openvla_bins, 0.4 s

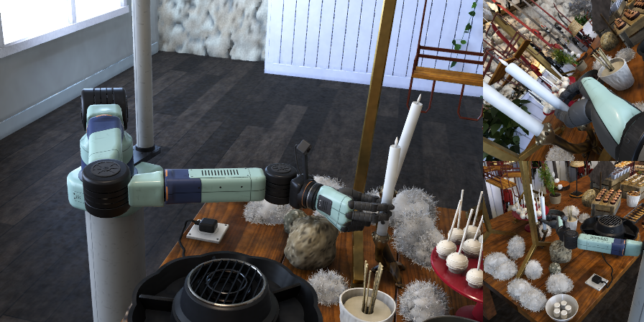R 296 95 1209, 99 9 5, 2 35 -94, 14, tips 19 35 124, 23 64 126, 7 64 125, -10 43 56, -22 42 51. Camera 747, 4 -91 -41

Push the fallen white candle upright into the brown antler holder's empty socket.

128 131 130 128 128 128 1 126 128 128 128 128 128 128 128 128 128 128 128 128 128 128
